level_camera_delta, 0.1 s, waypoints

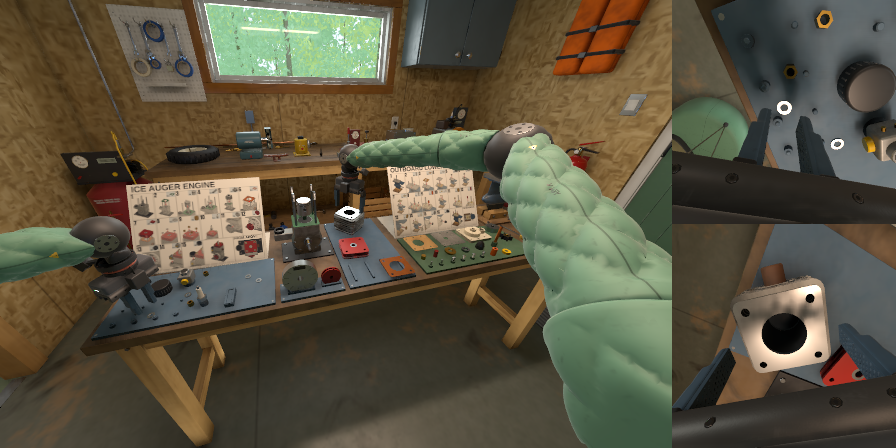R 57 412 855, 0 100 0, 81 0 -59, 110. L -494 472 396, 0 100 0, 26 0 96, 28. Base. Camera 518, 0 50 86, 100 0 0

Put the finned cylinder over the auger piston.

R503535502500500500500 L500500500 B500500500
